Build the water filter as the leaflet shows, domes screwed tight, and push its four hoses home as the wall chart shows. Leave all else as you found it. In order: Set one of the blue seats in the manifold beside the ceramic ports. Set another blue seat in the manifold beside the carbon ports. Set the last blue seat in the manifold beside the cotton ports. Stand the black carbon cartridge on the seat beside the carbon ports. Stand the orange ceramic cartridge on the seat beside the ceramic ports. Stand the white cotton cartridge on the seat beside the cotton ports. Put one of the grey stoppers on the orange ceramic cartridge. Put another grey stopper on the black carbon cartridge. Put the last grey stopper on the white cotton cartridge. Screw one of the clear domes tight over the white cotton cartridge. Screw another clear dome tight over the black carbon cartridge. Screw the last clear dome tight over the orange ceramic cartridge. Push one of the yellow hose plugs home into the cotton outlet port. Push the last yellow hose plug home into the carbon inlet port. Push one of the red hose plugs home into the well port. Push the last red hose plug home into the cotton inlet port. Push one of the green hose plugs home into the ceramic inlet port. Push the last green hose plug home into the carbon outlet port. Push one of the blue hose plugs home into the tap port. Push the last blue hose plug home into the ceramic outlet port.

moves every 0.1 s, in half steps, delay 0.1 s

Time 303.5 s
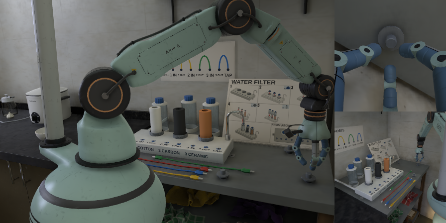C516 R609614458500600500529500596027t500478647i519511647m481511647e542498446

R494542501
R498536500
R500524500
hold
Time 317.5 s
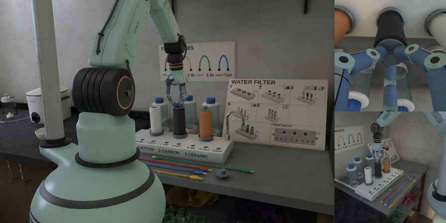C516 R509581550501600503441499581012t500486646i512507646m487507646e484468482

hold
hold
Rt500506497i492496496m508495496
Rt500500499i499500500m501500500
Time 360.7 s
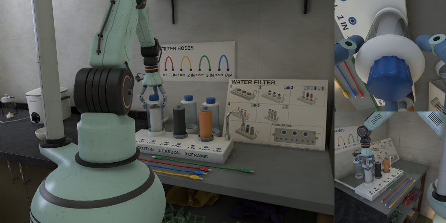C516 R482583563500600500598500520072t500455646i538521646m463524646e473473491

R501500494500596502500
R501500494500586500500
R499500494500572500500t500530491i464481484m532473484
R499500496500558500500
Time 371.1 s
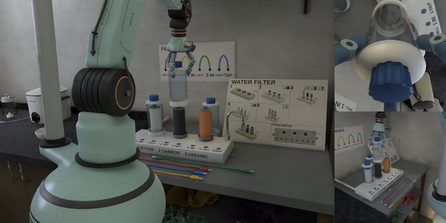C516 R510549550492599512401493493072t500456646i539522646m461522646e482458468

R500564500
R500574500
R500582500
R500582500
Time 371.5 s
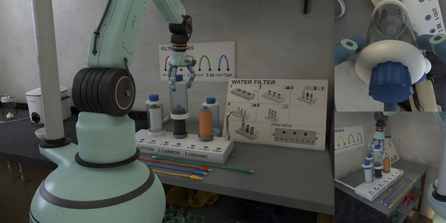C516 R510565550492599512401493493072t500456646i539522646m461522646e484462473

R500568500i461479483m538480484
R498554498
R498528498
R500508498
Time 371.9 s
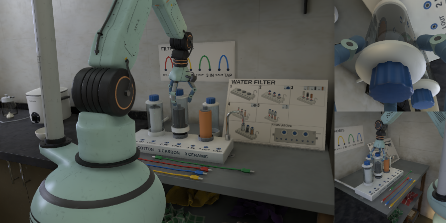C516 R510577550492599512401493493072t500457646i539522646m461523646e486465477

hold
R500498500
R500500500
R498506502
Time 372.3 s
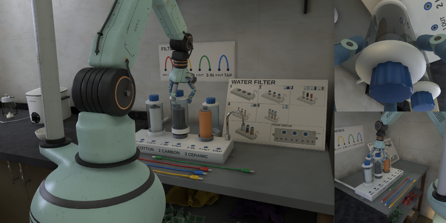C516 R510577550492599512401493493072t500457646i539522646m461523646e486465477

R496514501
R498518500
R500516500500502500500
R500508500500514500500
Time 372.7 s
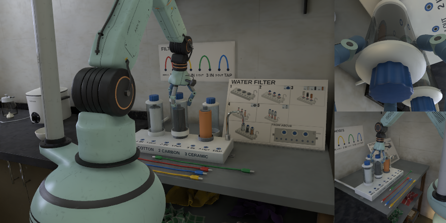C516 R509581550492599512400493493072t500457646i538523646m461523646e486467479

R500502498500530500500
R498502498500548500500
R498502498500558500500
R498502498500560500500
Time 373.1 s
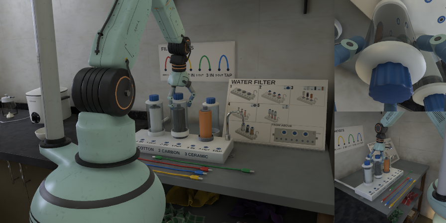C516 R509581550496599513403493524072t500457646i538523646m461523646e485466478

R498502498500562500500
R498502498500564500500
R498502500500562500500
R498502500500562500500
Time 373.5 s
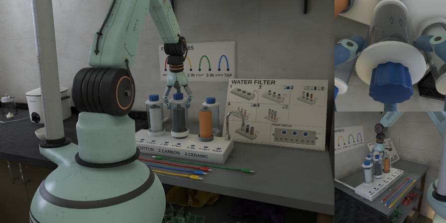C516 R509581550503599513425493565072t500457646i538523646m461523646e483465478

R498502500500562500500
R498502500500562500500
R498502500502562500500
R500502500502562500500
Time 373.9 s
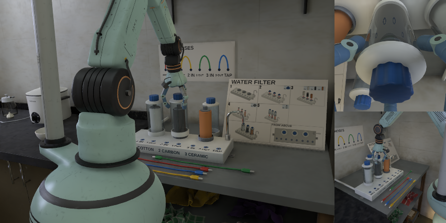C516 R509581550508599511462493592072t500457646i538523646m461523646e482465479

R500502500500562500500
R500502502500564500500
R500502502500562500500
R500502502500562502500
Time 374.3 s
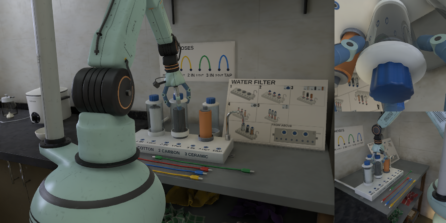C516 R509581550513599506507493599072t500457646i539523646m461523646e481466480

R500502502500562500500
R500502500500562500500
R500502500502562500500
R502502500500562500500
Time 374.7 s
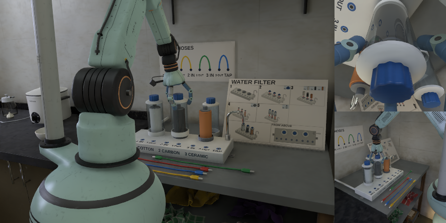C516 R509581550514599500551493585072t500457646i539523646m462523646e480468483

R502502502500560500500
R502502500500554500500
R502502500500542500500
R502502500500524500500
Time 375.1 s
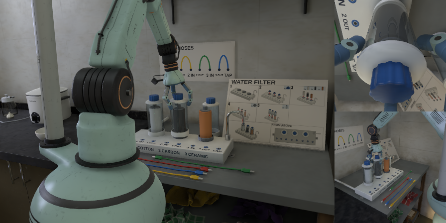C516 R509581550513599495578493562072t500457646i539523646m462523646e481469485

hold
hold
Rt500521495i469484490m530484490
Rt500507499i489494498m511494498
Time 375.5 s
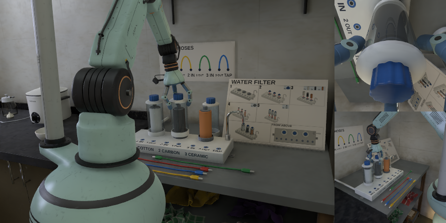C516 R509581550513599494583493556072t500457646i539523646m462523646e481470485

Rt500499500i501500500m499500500
Rt500497500i502501500m497502500
Rt500496500i503502500m496502500
Rm497502500
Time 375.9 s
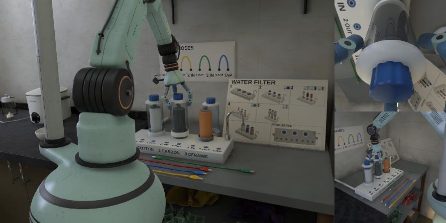C516 R509581550513599494582493556078t500454646i542524646m460524646e481470485

R500502500i502502500
Rt500499500i501501500
R500500500500496502500t500499500m499500500
R500498500499474504500t500499500
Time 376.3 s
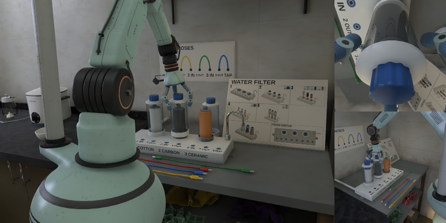C516 R509581550512599494582493557083t500451646i544525647m457526646e481470485

R502498500497446508500
R502496500495420509500
R502496498495402509500
R500496498495394509500
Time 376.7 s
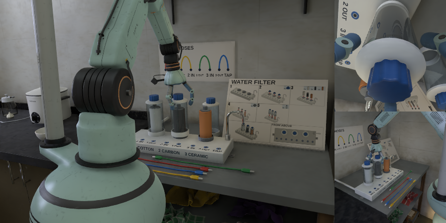C516 R509581550508600497540500592084t500451646i544525647m457525646e482469484

R500498498495392509500
R502498500497394508500
R502498500499392508500
R502496500499392508500
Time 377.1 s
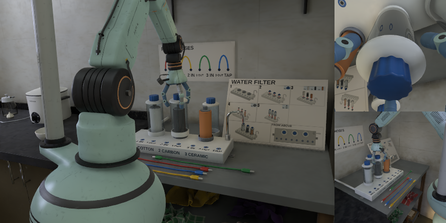C516 R509580550503600499461502592084t500451646i544525647m457525646e483469483

R500496500501392506500
R500498500502392502500
R500500498500392500500
R500500500498392500500
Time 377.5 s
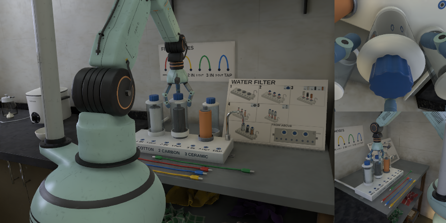C516 R509580550500600500406500535084t500451646i544525647m457525646e484468482

R500500500500392500500
R500500500500392498500
R500500500500392498500
R500500500500392498500
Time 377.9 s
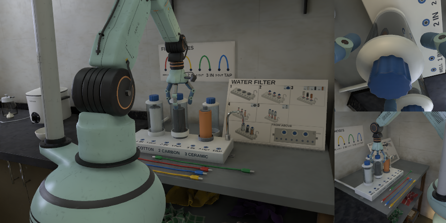C516 R509580550500600500410500457084t500451646i544525647m457525646e484468482

R500500500500394500500
R498500500498410498500
R496502501499440496500
hold
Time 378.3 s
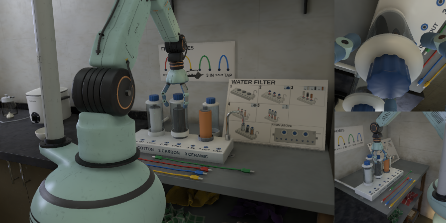C516 R509580550501600500451500413084t500451646i544525647m457525646e484468482

hold
R500500500500500500500
hold
Rt500506500i495497500m505497500
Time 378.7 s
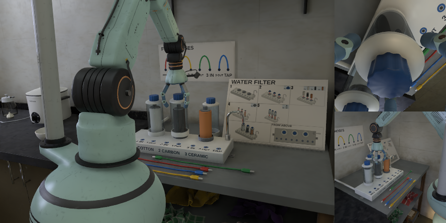C516 R509580550501600500456500410084t500451646i544525647m457525646e484468483

Rt500511500i490494500m510494500
Rt500501500i499499500m501499500
Rt500508499i490494498m509494498
Rt500520496i475485493m524486493
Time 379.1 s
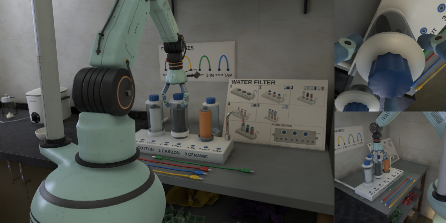C516 R509580550501600500456500410076t500453646i540523647m461523646e484468483

Rt500532490i462478484m537479484
R500498500500504500500m535479485
R500498500500526500500i464479485
R500500500500554500500
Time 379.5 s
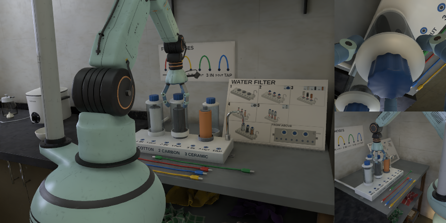C516 R509580550501600500449500414072t500455646i538522646m463522646e484469483

R500500500500580500500
R500500498500596502500
R500500498500604502500
R498500498500606500500
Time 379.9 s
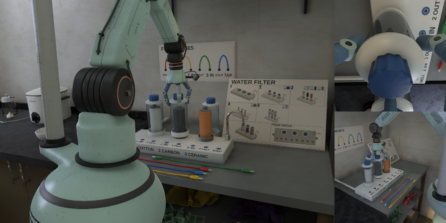C516 R509580550501600499406500465072t500456646i538522646m462522646e484469483

R498500498500606500500
R498500498500606502500
R498500498500604502500
R498500498500606500500
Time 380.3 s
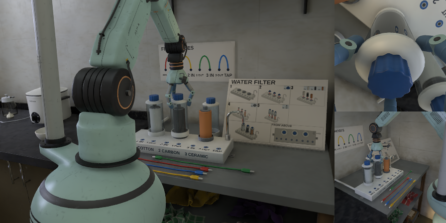C516 R509580550500600498405500532072t500455646i538522646m462522646e484469483

R498500498502606500500
R498500498502604502500
R498500498502606502500i466478485
R498500498500606502500
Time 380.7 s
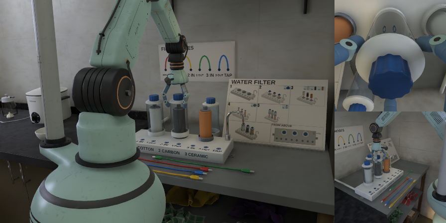C516 R509580550499600499466500594072t500456646i538523646m462522646e485469483

R498500500500606500500
R498500500500606500500
R498500498502606500500
R498500500502604502500
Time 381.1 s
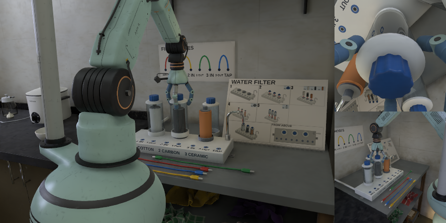C516 R509580550499600500543501590072t500456646i538523646m462523646e484469483

R498500500502604502500
R498500500502604500500i466477485m535477485
R498500500500606500500
R498500500500606500500
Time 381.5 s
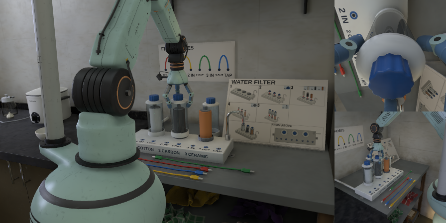C516 R509581550499600501591500542072t500456646i538523646m462523646e484469482

R498500500502604500500
R498500500502606500500
R498500500502606500500
R498500500502604500500
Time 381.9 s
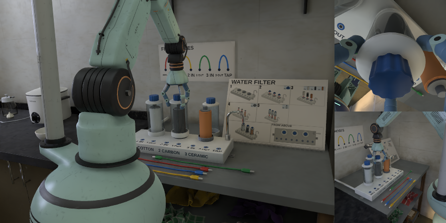C516 R509581550500600501590500456072t500456646i538522646m463523646e484468482

R498500500502606500500
R498500500500606500500
R498500500500604500500
R498500500502602500500
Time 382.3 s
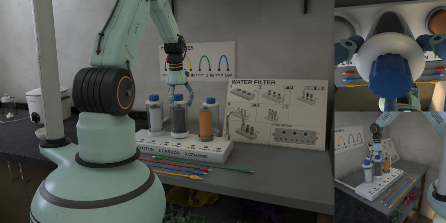C516 R509581550501600500541500409072t500456646i539522646m463523646e484469483

R500500500502590500500
R502500498500570502500
R502500498500540502500
R502500498502514500500
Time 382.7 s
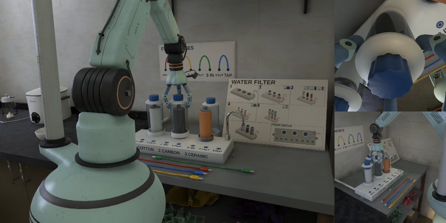C516 R509581550501600500481500402072t500455646i538522646m463522646e484469483

hold
hold
Rt500523495i473482491m526482491
Rt500508499i490494498m509494498
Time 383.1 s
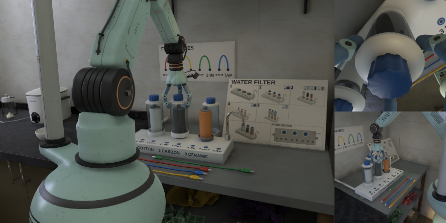C516 R509581550501600500479500402072t500455646i538522646m462522646e484469483

Rt500499500i501500500m499501500
Rt500497500i503502500m498502500
R500500500t500496500i504502500m497502500
Rm498502500
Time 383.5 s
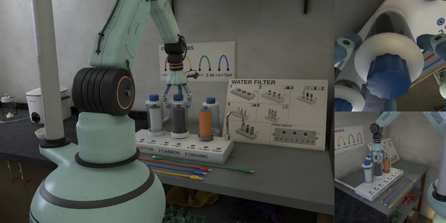C516 R509581550501600500480501402078t500452646i540523646m460523646e484469483

Rt500499500
Ri502501500m498501500
R500500500500496500500
R498500502498476498500
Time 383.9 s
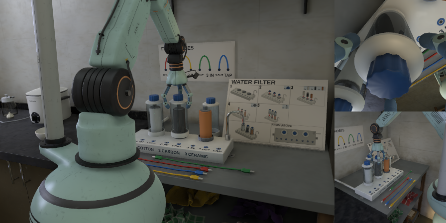C516 R509581550501600501481501402083t500450646i543525646m457525646e484469483

R498500502498450498500
R498500502500424500500
R500500500500408500500
R500500500500400498500
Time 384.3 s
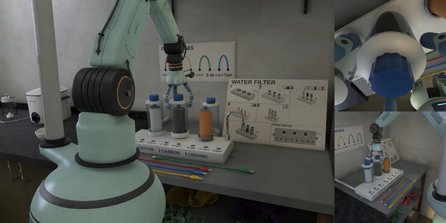C516 R509581550501600501532500405083t500450646i543525646m457525646e484469483

R500500500500396498500
R500500500500396500500
R500500500500398500500
R500500500500398500500
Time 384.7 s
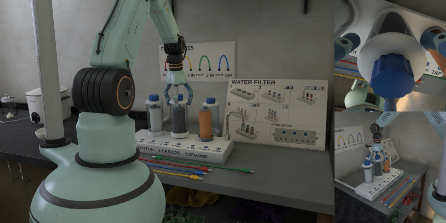C516 R509581550500600502589500455083t500450646i543525646m457525646e484468482

R500500500500398500500
R500500500500398500500
R500500500500398498500
R500500500500400498500
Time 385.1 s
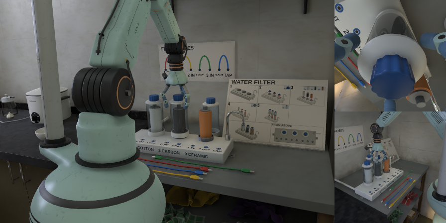C516 R509581550499600502596500529083t500450646i543525646m457525646e484469482

R500500502500398500500
R502500502498396500500
R502500500498398498500
R500500500500398500500
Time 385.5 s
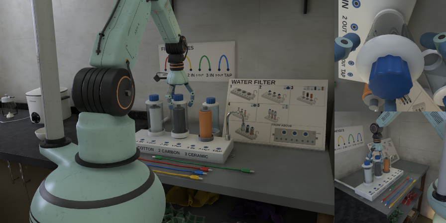C516 R509581550499600500549500587084t500450646i543525646m457525646e484469483

R498500500500398500500
R500502500500398498500
R500502500500398498500
R500500500498398500500
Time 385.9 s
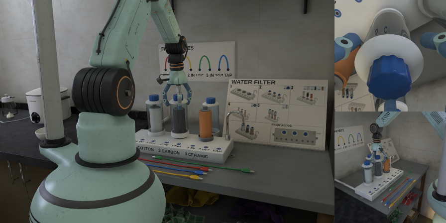C516 R509581550499600500483500599084t500450646i543525646m457525646e484469483

R500500500498398500500
R500500500500398500500
R498500500500398500500
R498500500500398498500
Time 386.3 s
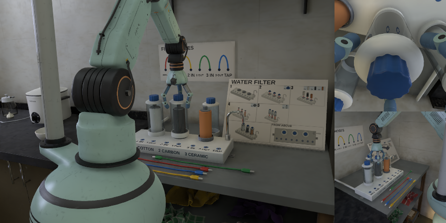C516 R509581550499600498414500552084t500450646i543525646m457525646e484470484

R500500500500398498500
R500500500500400498500
R500500500500400500500
R500500500500412500500
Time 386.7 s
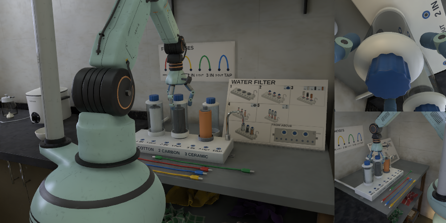C516 R508581550500600499402500478084t500450646i543525646m457525646e484469483

R502500500500430500500
R500500500500460498500
hold
R500500500500498500500
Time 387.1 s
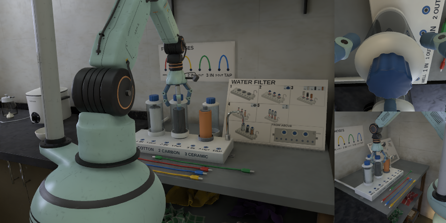C516 R509581550501600499415501448084t500450646i543525646m457525646e484469483

hold
hold
Rt500506500i495497500m505497500
Rt500503500i496498500m504498500
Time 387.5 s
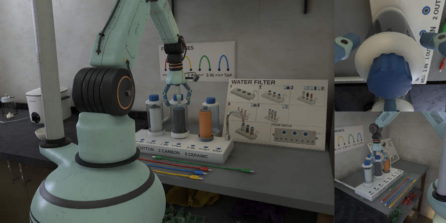C516 R509581550501600499415500447082t500451646i543524646m458524646e484469483

Rt500513499i483491498m517491498
Rt500524495i471484491m529484491
R498500500500504500500t500532491i462478484m537478484
R498500500500526500500t500531490
